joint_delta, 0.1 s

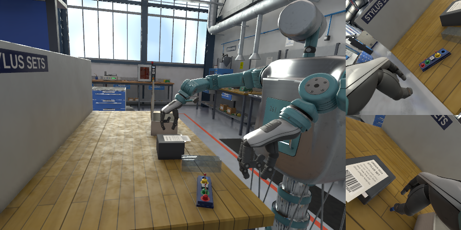R joints 75 66 -79 114 52 -60 51, 503 -295 93, 0 1 -100, 100 8 0, 18, tips 15 24 124, 15 70 125, 7 43 74. L joints 84 77 -83 139 54 -67 58, 404 263 137, 0 0 -100, -98 19 0, 15, tips 15 -26 124, 15 -68 125, 6 -44 74. Torso joints 357. Base. Camera 699 646 365, -22 -95 -21, -98 21 5

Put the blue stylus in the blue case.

R483521498476509542464501t500499500i500500501m500500500 L500500500499500500500499t500500500i500500500m500501499 B500500500
